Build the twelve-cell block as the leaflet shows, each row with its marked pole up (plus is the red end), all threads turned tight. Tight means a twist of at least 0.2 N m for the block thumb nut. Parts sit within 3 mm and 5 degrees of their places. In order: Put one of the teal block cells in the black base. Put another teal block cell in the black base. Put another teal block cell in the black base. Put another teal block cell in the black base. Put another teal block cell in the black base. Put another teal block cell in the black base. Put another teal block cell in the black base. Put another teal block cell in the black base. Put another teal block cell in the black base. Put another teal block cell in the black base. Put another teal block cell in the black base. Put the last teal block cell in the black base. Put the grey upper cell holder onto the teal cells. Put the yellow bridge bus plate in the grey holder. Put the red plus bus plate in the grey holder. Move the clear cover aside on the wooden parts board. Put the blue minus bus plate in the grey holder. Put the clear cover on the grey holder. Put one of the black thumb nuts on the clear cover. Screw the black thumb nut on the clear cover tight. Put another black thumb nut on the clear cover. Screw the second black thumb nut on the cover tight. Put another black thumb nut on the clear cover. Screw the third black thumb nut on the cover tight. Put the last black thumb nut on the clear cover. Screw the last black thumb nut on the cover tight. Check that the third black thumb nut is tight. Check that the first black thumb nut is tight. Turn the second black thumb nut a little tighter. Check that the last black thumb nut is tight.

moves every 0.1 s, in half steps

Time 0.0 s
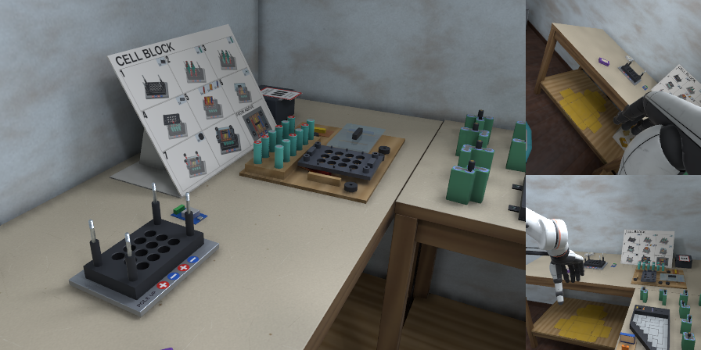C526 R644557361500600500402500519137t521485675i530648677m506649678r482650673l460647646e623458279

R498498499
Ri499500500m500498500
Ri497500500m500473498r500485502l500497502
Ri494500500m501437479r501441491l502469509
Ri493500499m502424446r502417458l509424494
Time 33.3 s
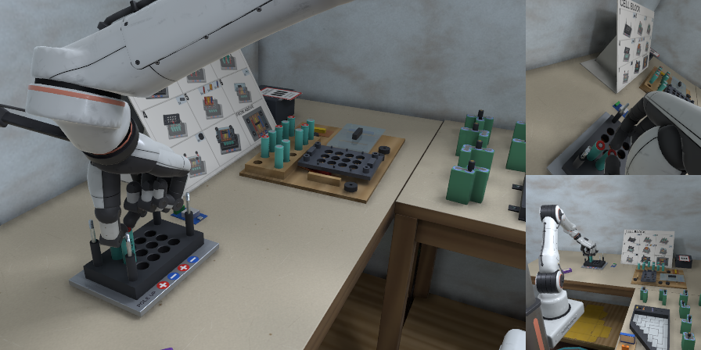C526 R452598402488599502525501597002t524550655i525582657m509564589r485561579l469560572e550495348

hold
hold
hold
Rt501504498i501496498
Rt500501500i500499500
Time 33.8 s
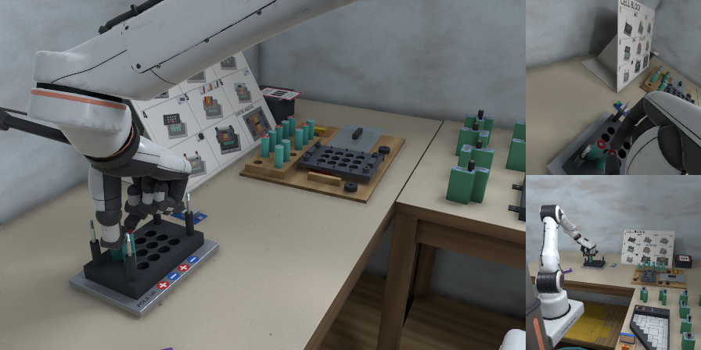C526 R452598402488599502525501597002t524550655i526582657m509564589r485561579l469560572e550495348

Rt500499500i500501500
Rt500498500i500502500
Rt500497500i500503500
R502498500t500497500i499504500m500499504r500499502l500499502
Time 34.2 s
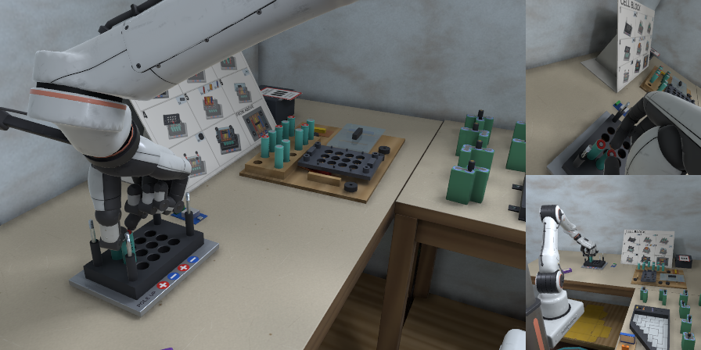C526 R452598402488599502525501597006t524548655i525585657m509564589r485561579l469560572e550495348

Rm500499508r501495505l501497507
Rm499499508r500497508l501498505
Ri500500499m499500509r500499505l501498507
Rm500499507r500500503l501499506
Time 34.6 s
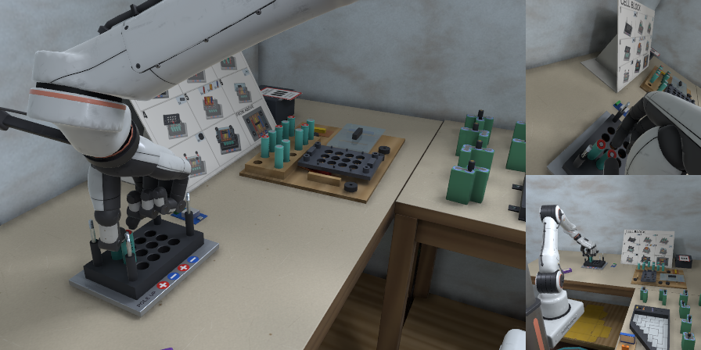C526 R452598402488599502525501597008t524546655i525587657m509562600r486557587l469556580e550495348

R504488500t500501500m500499505r500500503l501499505
R504470502i500499500m500500503r500500503
R509454515500498500500m500501502r500500503l501500502
R521450540500496500500m500501502r500500503
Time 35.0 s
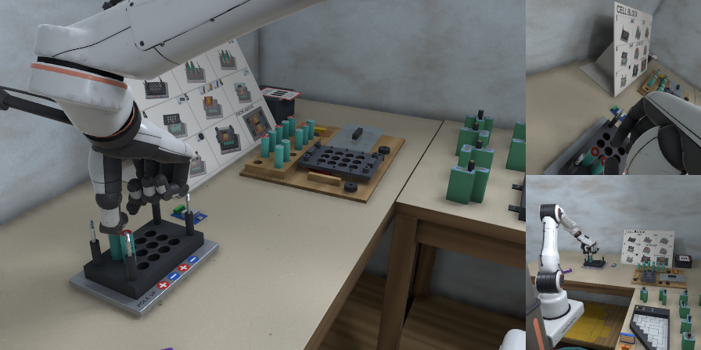C526 R452593403488599502524501597006t524547655i525587657m509561604r486557590l470556584e552494348

R534458564500496500500r500500503
R545474581500494500500
R548490591500494500500
R550498594502494500500r500500501
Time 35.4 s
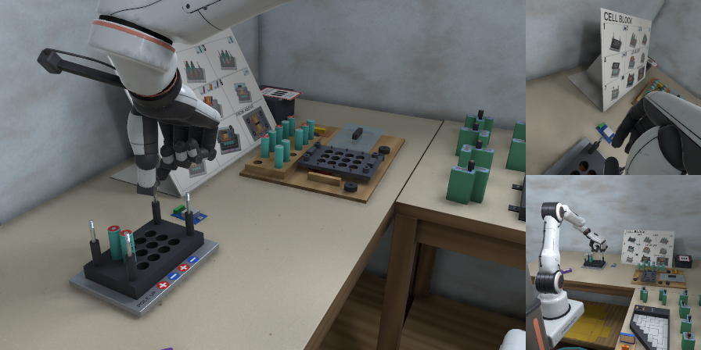C526 R462587423488599501520502598006t524547655i525587657m509562605r486557593l470556585e559491352

R550500596502494500500
R552500596502494500500
R552502594502496500500
R550502594502496500500
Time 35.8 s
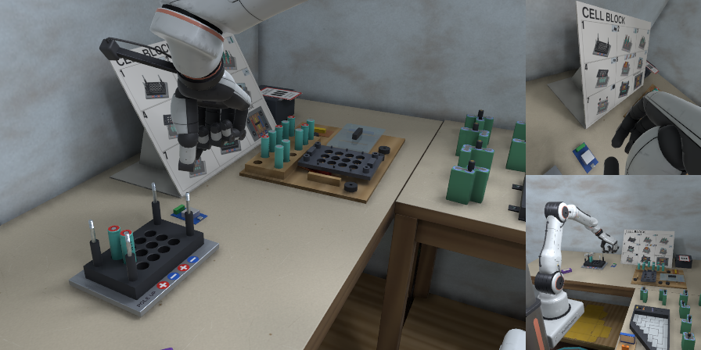C526 R473588443488599500515502599006t524547655i525587657m509562605r486557594l470556585e563490357

R548502593504494500500
R550502594504494500500
R550500594502494500500
R550500596502494500500
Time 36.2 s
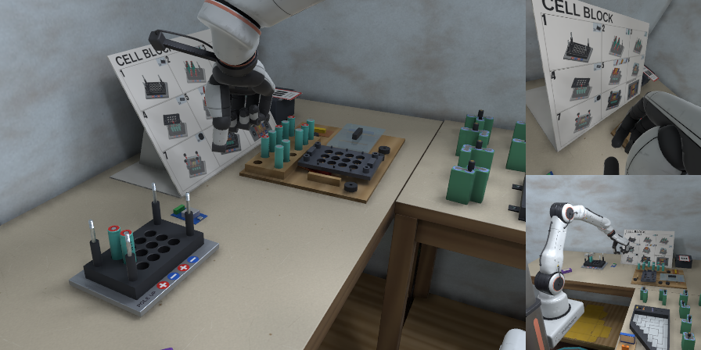C526 R482588462489599500511501599006t524547655i525587657m509562605r486557594l470556585e565492364

R550502596
R550502596504496502500
R548504593504494502500
R550504594502494500500
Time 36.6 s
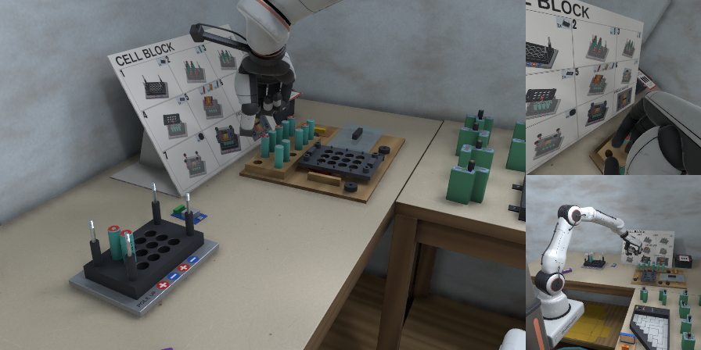C526 R493589485488599500506501600006t524547655i525587657m509562605r486557594l470556585e566495373

R548510589502494500500
R544518585
R533528568504496500500
R519534539
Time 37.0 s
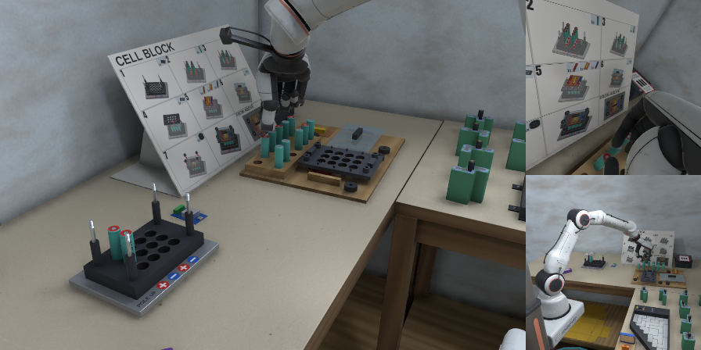C526 R502594502488599499502501600006t524547655i525587657m509562605r486557594l470556585e566500384

R507528515
R502512500
R500502498
hold
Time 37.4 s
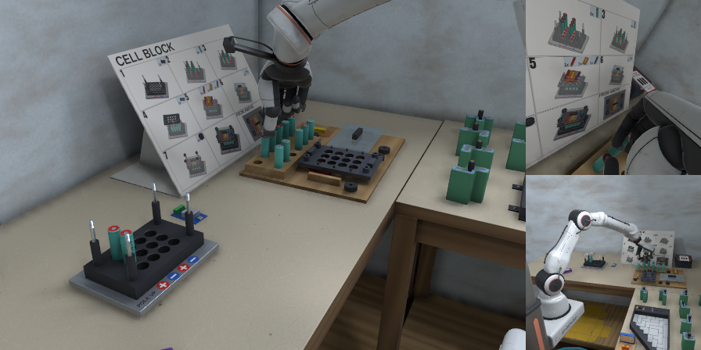C526 R502597503488599500502500600006t524547655i525587657m509562605r486557594l470556585e566501385

hold
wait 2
R500498496
R498498496
hold
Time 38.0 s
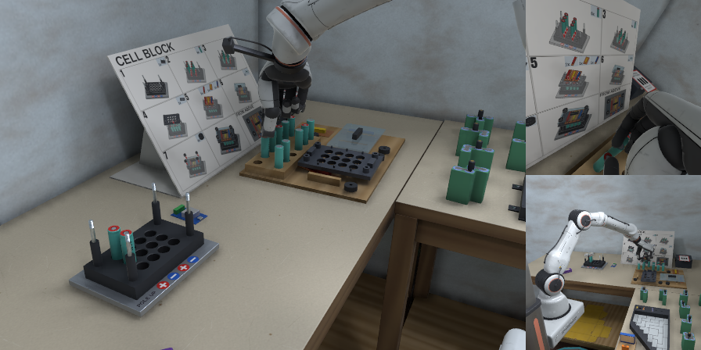C526 R502597503488599501502500600006t524547655i525587657m509562605r486557594l470556585e565501385

hold
R502498498
hold
R502510498
R502522498
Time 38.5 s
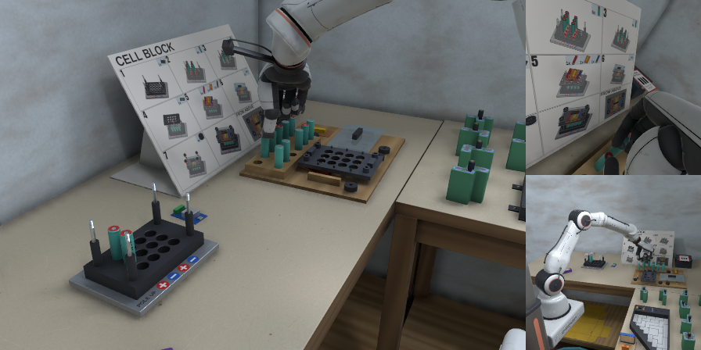C526 R502599503488599500502500600006t524547655i525587657m509562605r486557594l470556585e565502385

R502518498
R502504498
hold
hold
Rt500502500i500498500
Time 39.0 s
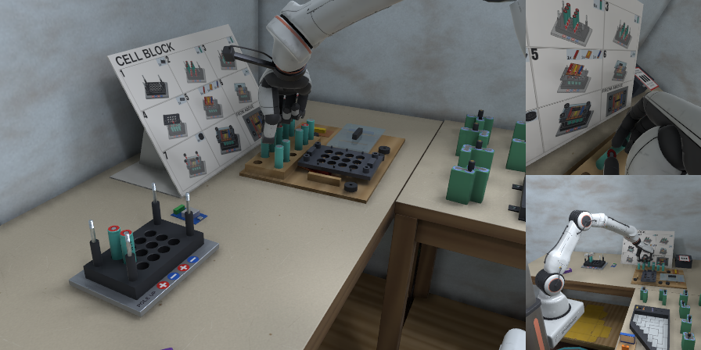C526 R502601503488599501502500600006t524547655i525587657m509562605r486557594l470556585e565502386

Rt501505500i501495500
Ri501495500
Rt500504500i501495500
Rt500498499i500499499
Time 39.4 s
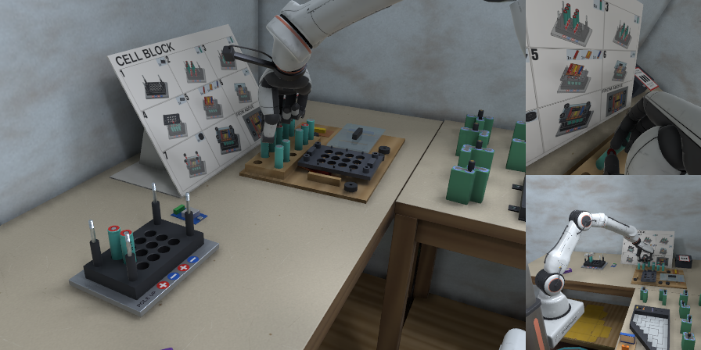C526 R502601503488599501502500600000t524551655i526583658m509562605r486557594l470556585e565502386

Rt500501498i500497498m500500499r500500499l500500499
Rt501505497i501495497m500499495r500500496l500500496
Rt501507497i501494497l501500496
Rm500500495r500500496l501501496
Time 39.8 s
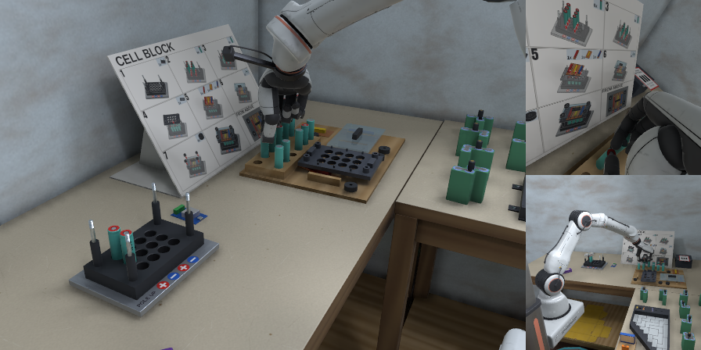C526 R502601503488599501502500600001t525550654i526582656m509561601r486557590l470556581e565502386

Rt501508497i501493497m500500495r500500496l501501496
Rr500500496
Rm500500496r500501496l500501497
Rm500500496r500501496l500501497
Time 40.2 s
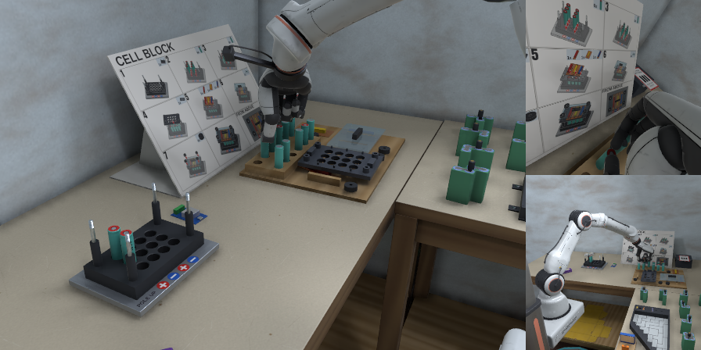C526 R502601503488599501502500600000t525550654i526583657m509561595r486557585l470557577e565502386

R500496498
R500482498m500501496r499501497l500501497
R500464496
R495454484498498500500m500501497r499502498l500501497
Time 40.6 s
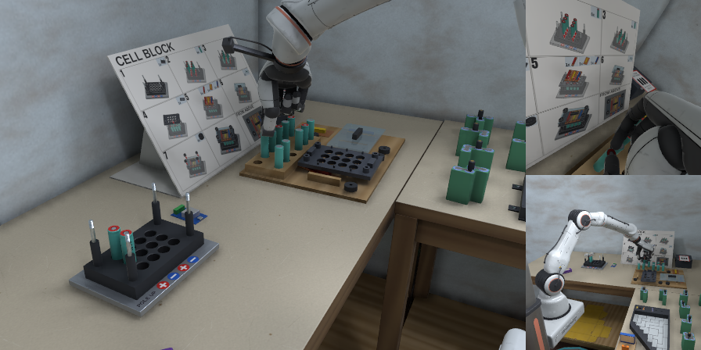C526 R502596502488599501502500600001t525550655i526583657m509562591r486558581l469559574e566501385

R488456467498496500500m500502498r500502498
R474460440500494500500
R464466415500492500500i501492496r500502499
R459472403500490500500
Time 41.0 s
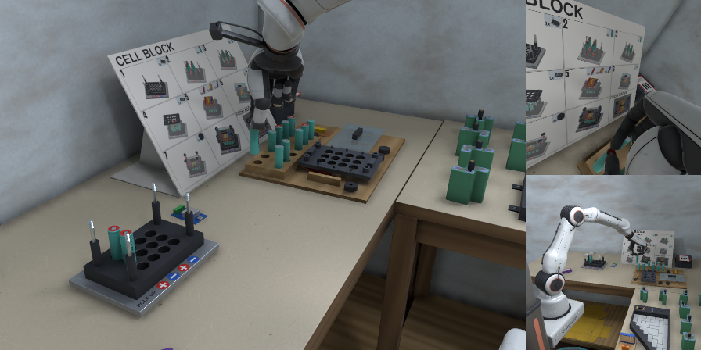C526 R496588488488599500497500600002t525550655i525583657m509564589r486560580l469559572e567496376

R461478403500490500500
R459480401498488500500
R457480401498488500500
R457482401498490500500
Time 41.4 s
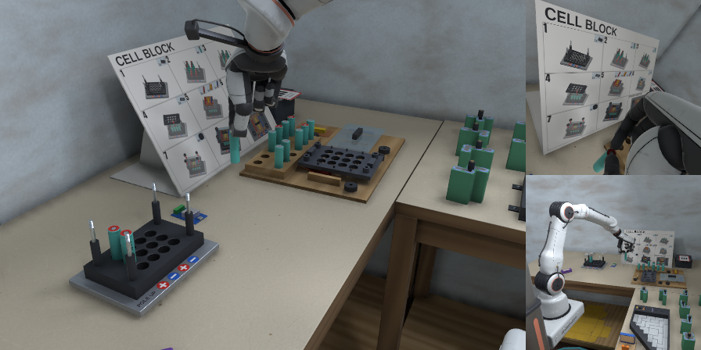C526 R486584467488599500489499599002t525550655i525583657m509564589r486561580l469559572e570490364

R459482401496490500500
R459482401496488500500
R459480401498488500500
R457480401498488500500
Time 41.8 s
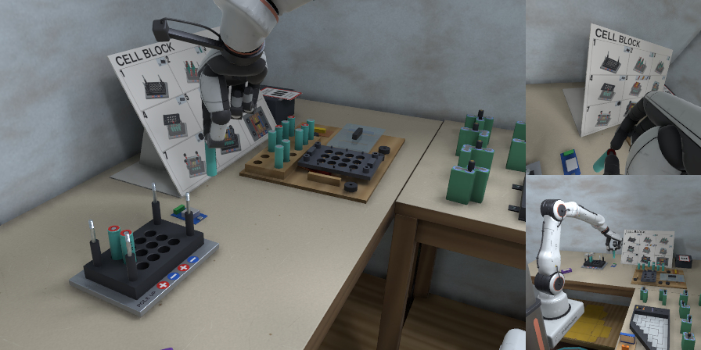C526 R477580445488599499481499598002t525550655i525583657m509564589r486561580l469559572e574487355

R457480401498488500500
R459482401498490500500
R459482401498490502500
R459482401496488500500
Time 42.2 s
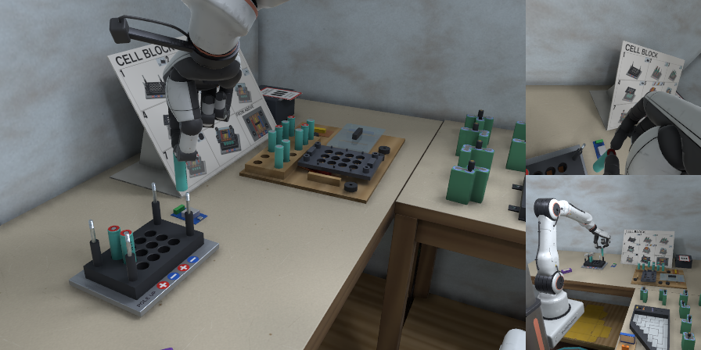C526 R468576423488599498474499596002t525550655i525583657m509564589r486561580l469559572e577485348

R459484403496488500500
R458498405498488500500
R462518411498490500500
R471544432498492500500
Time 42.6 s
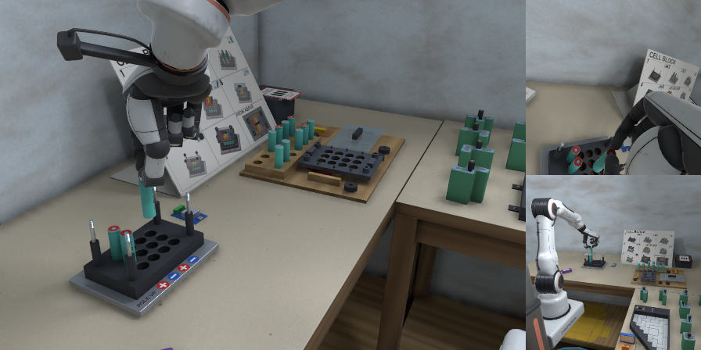C526 R459578404489599497466499594002t525550655i525582657m509564589r486561580l469559572e576485345

R481566457498494502500
R491566479
R499552492
R502526500
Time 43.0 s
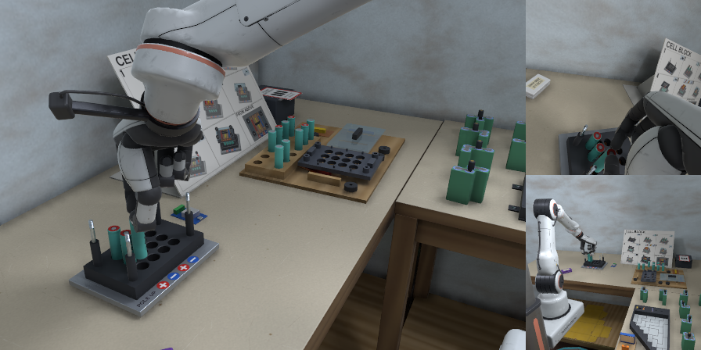C526 R457591399489599496465500594002t525550655i525582657m509564589r486561580l469559572e572486345

R504508500
hold
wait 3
R502498502
R502498504
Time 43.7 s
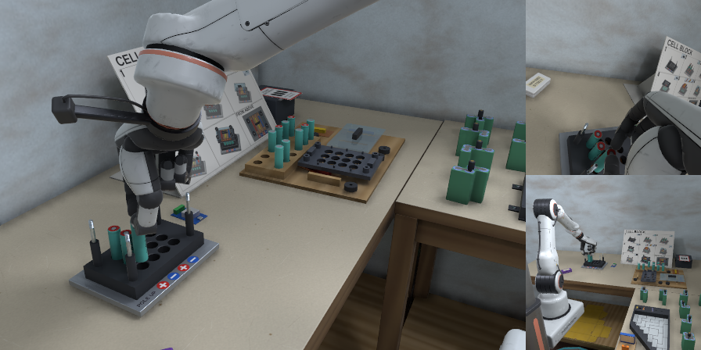C526 R457591399489599496465500594002t525550655i525582657m509564589r486561580l469559572e572486345

hold
hold
hold
R504500500
R504504498502500500500
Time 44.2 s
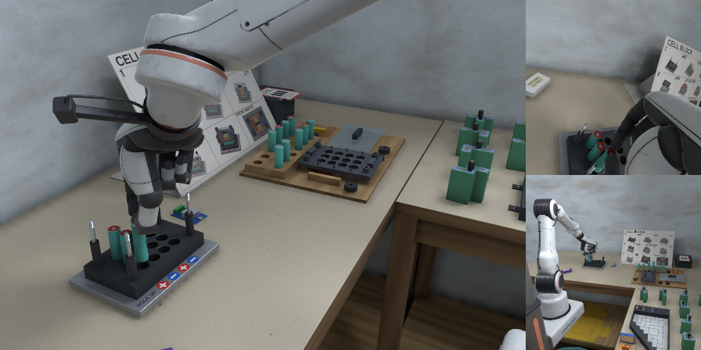C526 R457591400489599496465500594002t525550655i525582657m509564589r486561580l469559572e571486345

R502508498504500502500
R502510498504500502500
R504510498
R502510500
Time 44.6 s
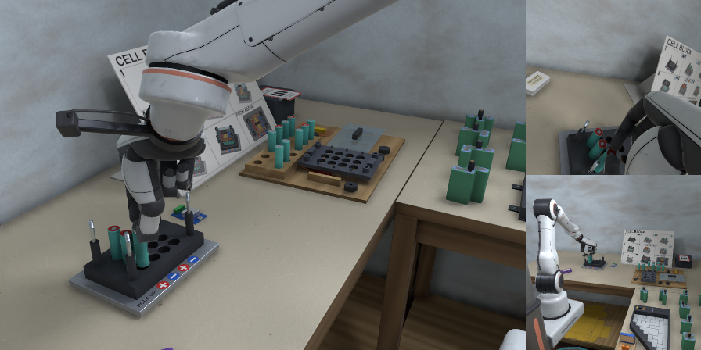C526 R457594399488599498465497593002t525550655i525582657m509564589r486561580l469559572e571486345

R502510500
R502510500
R502508500
R502508500
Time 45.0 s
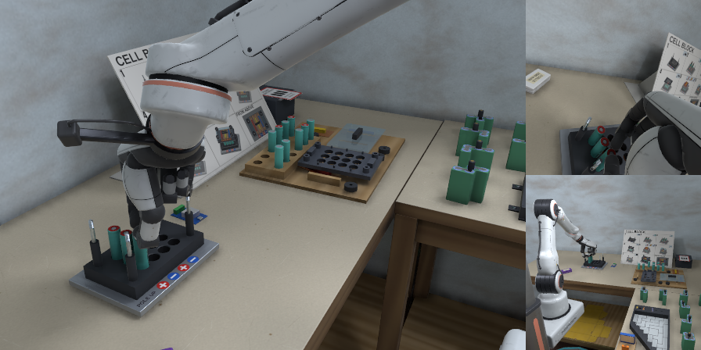C526 R457596400488599498465497593002t525550655i525582657m509564589r486561580l469559572e570486346

R502510500
R502510500
hold
hold
Rt500506497i501493496
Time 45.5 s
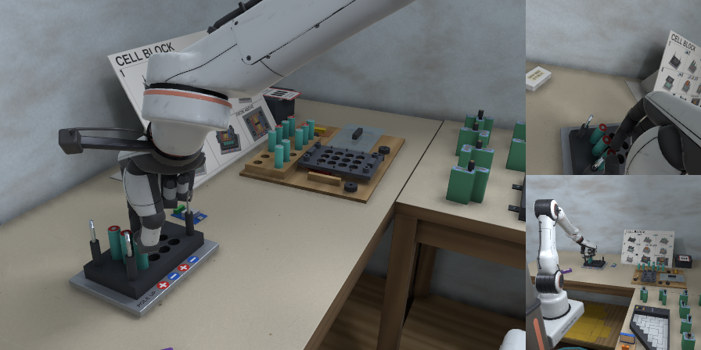C526 R457598400488599498465497593002t525550655i525582657m509564589r486561580l469559572e569487346

Rt500503499i501497499
Rt500499500i500501500
hold
Rt500498500i499502500
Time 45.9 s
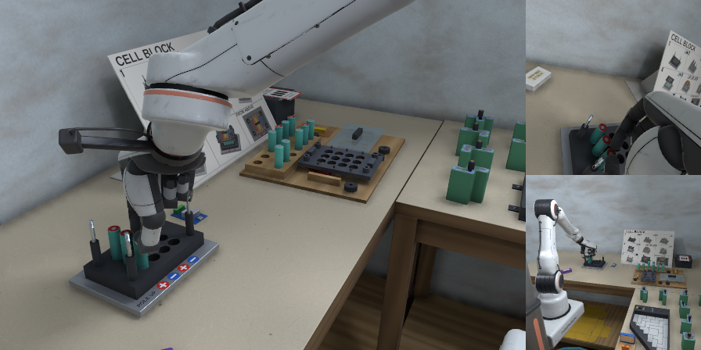C526 R457598400488599498465497593003t524550655i526583657m509564589r486561580l469559572e569487346

Rt500497500i499504500m500499505r500499502l501498503
Rm500498510r500495505l500498504
Rm500497511r500497508l501497508
Rm500499509r500499505
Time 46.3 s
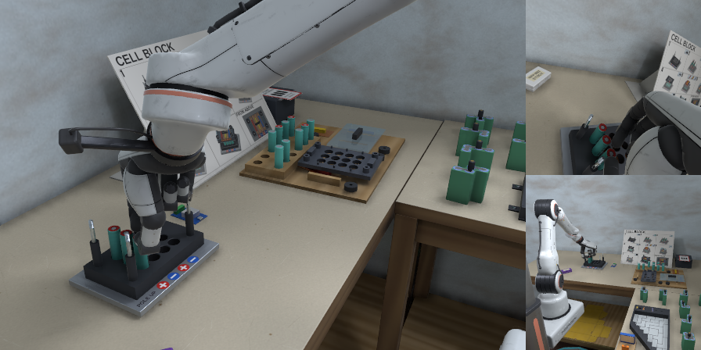C526 R457598400488599498465497593006t524547655i525587657m509562598r486557585l469556577e569487346

Rm500500503r500500503
Rm500500503r500500503l500500502
R504484502m499500503l500500503
R506462504r500500503
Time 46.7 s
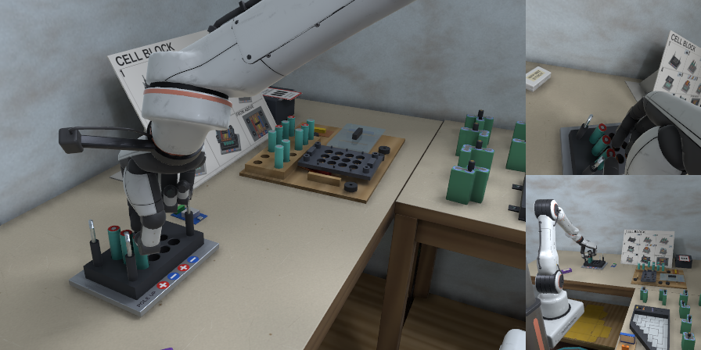C526 R457598400488599498465497593006t524547655i525587657m509561603r486557589l469555581e570486346

R512450525m500501502r500500503l501500503
R525450552r500500503
R537462579
R544480595
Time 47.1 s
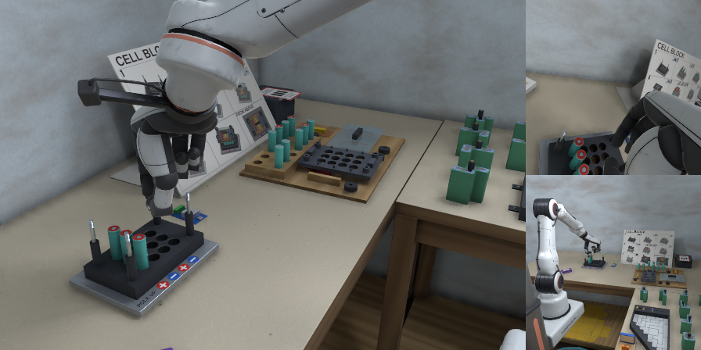C526 R462587410488599498464497593007t524547655i525588657m509562605r486557593l470555585e575485346

R545494599500502500500
R547500603
R547500603
R547502601
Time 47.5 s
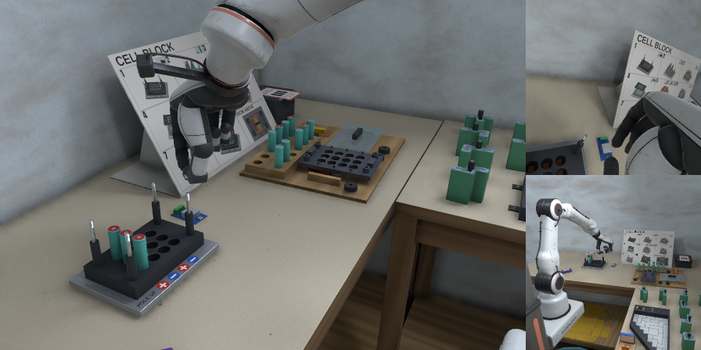C526 R470587429488599497465498594007t524547655i525588657m509562605r486557593l470555585e575486351

R547502599500502500500
R547502601
R547502601502502500500
R545502599
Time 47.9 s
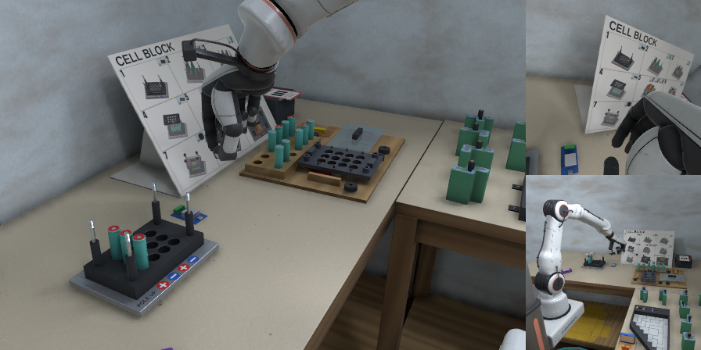C526 R481588454488599496465499594007t524547655i525588657m509562605r486557593l470555585e574488359

R547502599502502500500
R547500601
R547500601502502500500
R545502599
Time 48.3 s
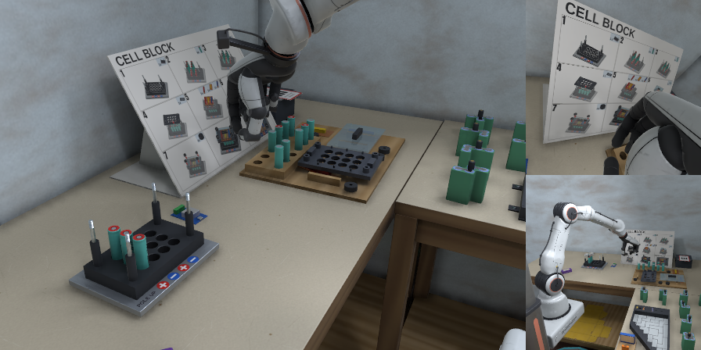C526 R491589477488599496466500594007t524547655i525588657m509562605r486557593l470555585e572492370

R545502599502502500500
R547502601
R545502599500502500500
R545504597
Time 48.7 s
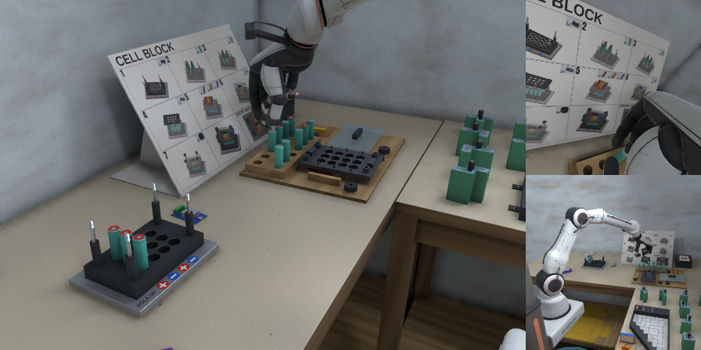C526 R500589497488599496466500594007t524547655i525588657m509562605r486557593l470555585e571499384

R544510593502502500500
R540520589
R528530564
R514534531502502500500
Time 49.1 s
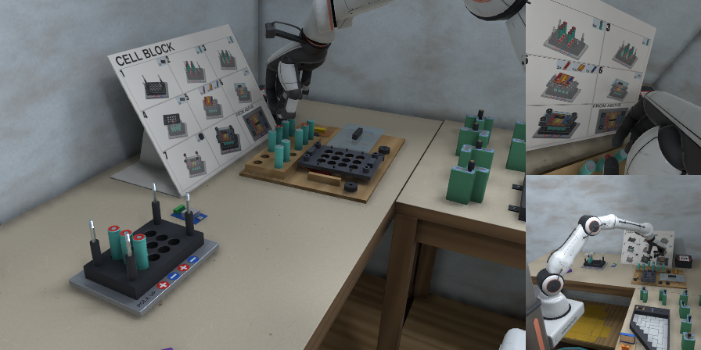C526 R509593517489599495467501594007t524547655i525588657m509562605r486557593l470555585e571509397

R505522508
R500508500
hold
hold
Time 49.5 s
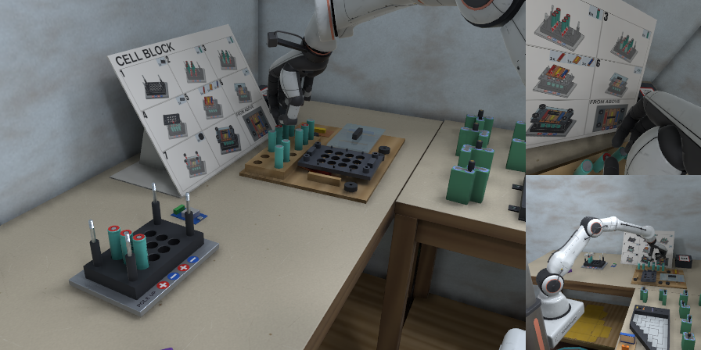C526 R510598520488599496468500595007t524547655i525588657m509562605r486557593l470555585e570511399

hold
hold
hold
R498496494
hold
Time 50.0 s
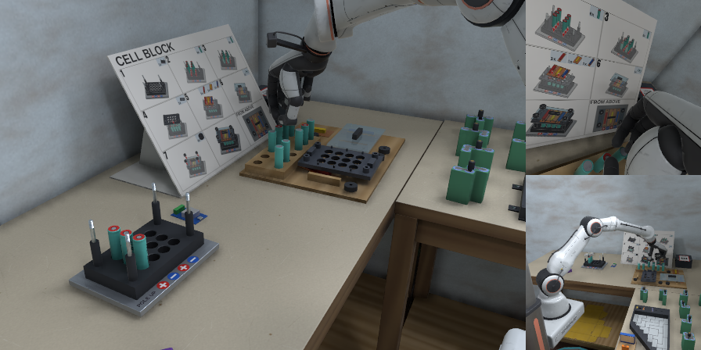C526 R510597519488599496468500595007t524547655i525588657m509562605r486557593l470555585e570510398

hold
hold
R502512498
R502522496
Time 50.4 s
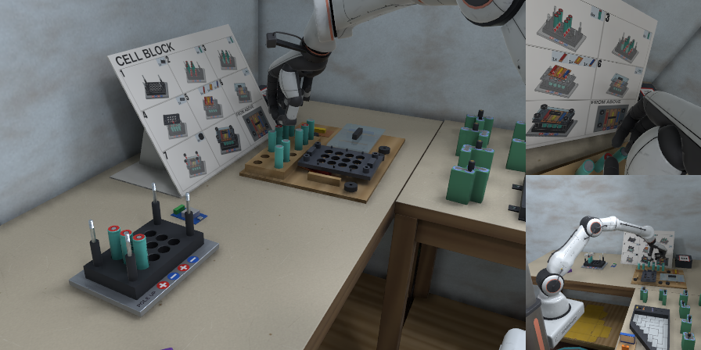C526 R510598519488599496468500595007t524547655i525588657m509562605r486557593l470555585e570510398

R500518496
R500502498
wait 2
R500498498
Rt500502500i501496499
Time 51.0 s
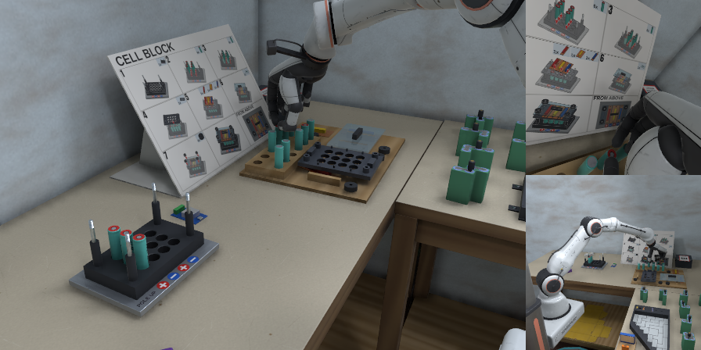C526 R510601519488599496468500595007t524547655i525587657m509562605r486557593l470555585e570511399

Rt500505500i501494500
hold
Ri500495500
Rt500499499i500498499
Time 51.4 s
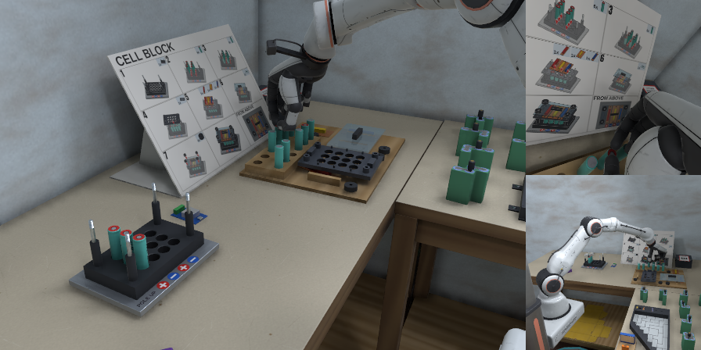C526 R510601519488599496468500595001t524550655i525582658m509562605r486557593l470555585e570511399

Rt501502498i501496497m500500498r500500498l500500498
Rt501506497i501494496m500499495r500500496l501500496
Rt501507497i501494497r500500496
Rt500505498i500496498m500500495r500500496l501501496
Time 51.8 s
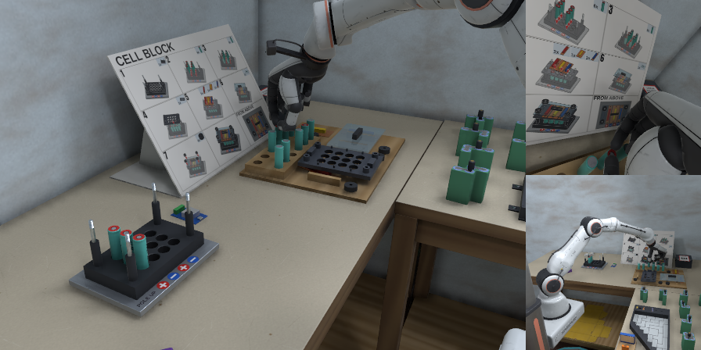C526 R510601519488599496468500595001t525549655i526582656m509561600r486557589l470555581e570511399

Rt500503499i500498499m500500495r500500496l501501496
Rr500501496
Rm500500496r500501496l500501497
Rt500504499i500497499m500501497
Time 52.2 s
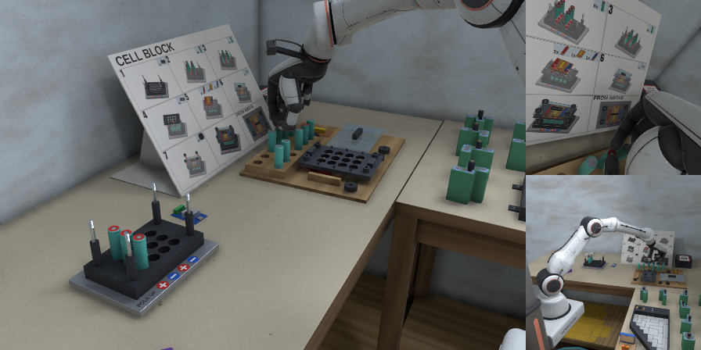C526 R510601519488599496468500595001t524549655i526582657m509561595r486558584l470557576e570511399

R500494498t500504498m500501497r499502498l500501498
R500480498
R500458496
R499432492i501496498m500501500r500501499
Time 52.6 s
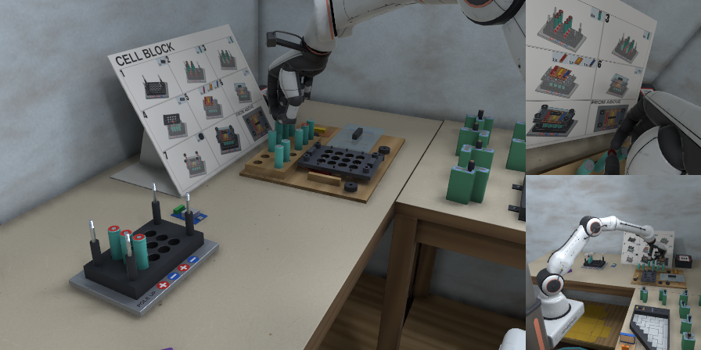C526 R510595519488599496468500595001t524550654i525582657m509562593r486559583l470558575e570510398

R493414485
R482412465i501495498m500501499l500501499
R470416444
R459438423500498498500t501504498r499501498
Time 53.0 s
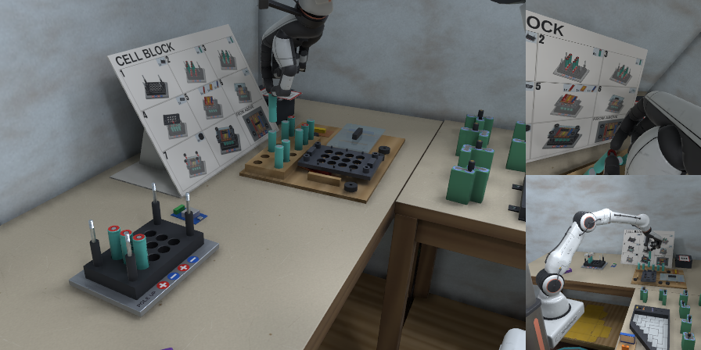C526 R505577510488599497468499595002t524549654i526582657m509563592r486560582l469559574e571503390

R450462408t501506498i501495497m500500498l500500499
R447480402i501494497r500501498l500500498
R447486400t501507497i501493496
R447492400498498500500t501508496m500501499
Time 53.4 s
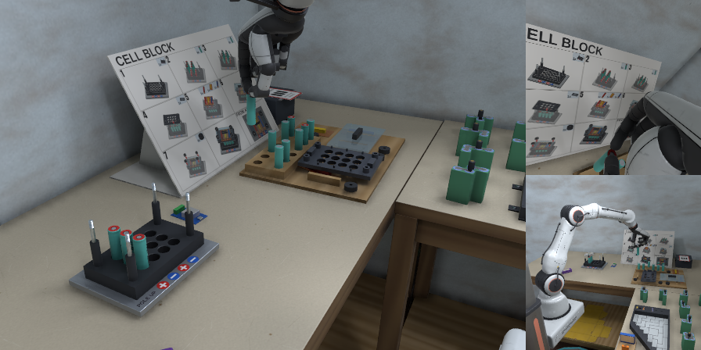C526 R495573492489599497467499595002t524550655i526582657m509563590r486561580l469559573e571495376

R445492400
R445490402r499501499
R447490402
R447490400498498500500
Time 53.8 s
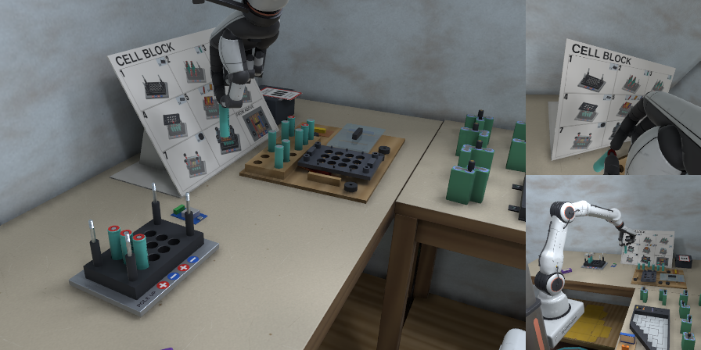C526 R481571468489599497467499594003t525550655i526582657m509564589r485561579l469559572e572490365

R445490400
R447490402498498500500
R449490402
R447490402
